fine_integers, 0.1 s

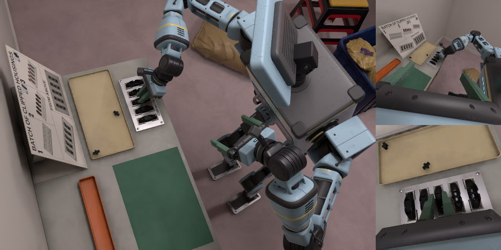R 473 -328 48, 52 -8 -85, -16 -99 -1, 18. L 414 79 458, 15 -83 -54, -98 -19 2, 110. Base. Camera 891 389 1515, -32 -32 -89, -86 49 13
47327,-32820,4773,29741,-2431,8491,1798,41363,7863,45839,17981,-14635,9561,11000,0,0,0

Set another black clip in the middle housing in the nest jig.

47029,-32752,4579,29719,-2538,8298,1193,41401,7859,45828,17982,-14634,9558,11000,-15,0,0
